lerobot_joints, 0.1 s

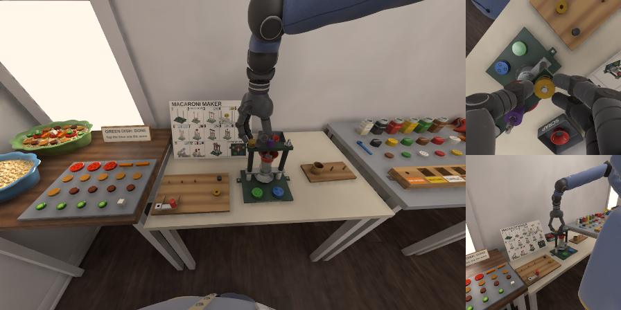R joints 130 22 -109 118 -69 30 133, 611 0 244, 1 1 -100, 60 80 1, 25, tips 0 -25 177, 15 22 177, -15 23 178. Torso joints 544. Head 8 42. Camera 139 8 587, 74 10 -67, 14 -99 0
{"j1.pos": 129.7, "j2.pos": 21.9, "j3.pos": -109.1, "j4.pos": 118.5, "j5.pos": -69.0, "j6.pos": 30.0, "j7.pos": 133.2, "grip.pos": 16, "thumb_x.pos": 0.0, "thumb_y.pos": -24.6, "thumb_z.pos": 176.7, "index_x.pos": 15.2, "index_y.pos": 22.2, "index_z.pos": 177.5, "middle_x.pos": -15.2, "middle_y.pos": 23.5, "middle_z.pos": 177.9, "t1.pos": 544.5, "pan.pos": 7.9, "tilt.pos": 41.8}

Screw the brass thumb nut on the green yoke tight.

{"j1.pos": 131.2, "j2.pos": 21.7, "j3.pos": -111.0, "j4.pos": 118.3, "j5.pos": -67.1, "j6.pos": 30.9, "j7.pos": 109.1, "grip.pos": 19, "thumb_x.pos": 0.0, "thumb_y.pos": -25.9, "thumb_z.pos": 175.6, "index_x.pos": 15.2, "index_y.pos": 25.3, "index_z.pos": 177.6, "middle_x.pos": -15.2, "middle_y.pos": 25.2, "middle_z.pos": 177.5, "t1.pos": 544.7, "pan.pos": 7.9, "tilt.pos": 41.8}
